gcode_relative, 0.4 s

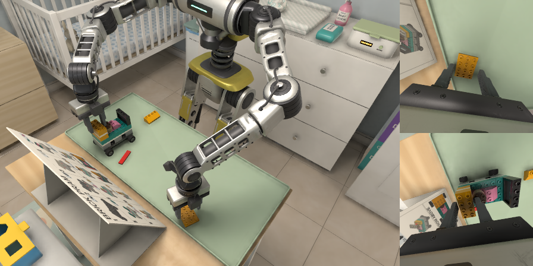R 540 -49 126, 0 0 -100, -100 -3 0, 40. L 499 362 40, 0 0 -100, -96 27 0, 56. Base. Camera 789 657 787, -52 -48 -71, -71 71 4

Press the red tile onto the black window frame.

T1 G91 G1 X-12.4 Y34.6 Z28.7 A0.0 B-0.1 C6.2 S39.5
